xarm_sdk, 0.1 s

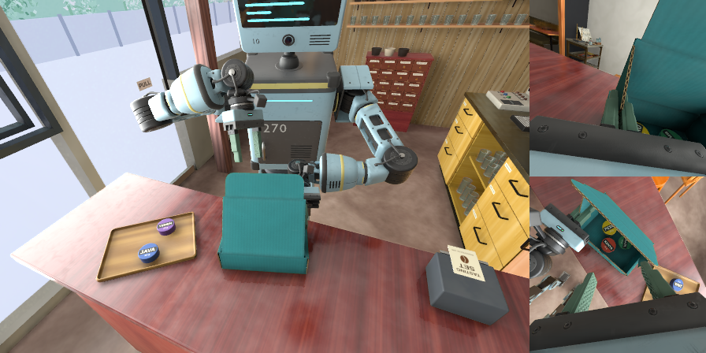R 417 -106 261, 44 12 -89, 77 -56 30, 70. L 523 46 111, 100 4 -9, 4 -100 3, 2. Base. Camera 964 -2 612, -79 -9 -61, -8 100 -4
right.set_servo_cartesian([417.1, -105.9, 261.2, 161.3, -20.0, 60.4])
right.set_gripper_position(542)
left.set_servo_cartesian([523.2, 46.3, 111.4, 163.8, -84.5, 18.3])
left.set_gripper_position(17)
base.move(0.0, 0.0, 0.0)

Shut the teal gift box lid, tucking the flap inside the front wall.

right.set_servo_cartesian([431.0, -93.6, 273.6, 162.3, -14.8, 67.1])
left.set_servo_cartesian([523.5, 46.4, 111.5, 164.6, -84.9, 17.7])
left.set_gripper_position(0)
base.move(-0.1, 0.1, 0.0)
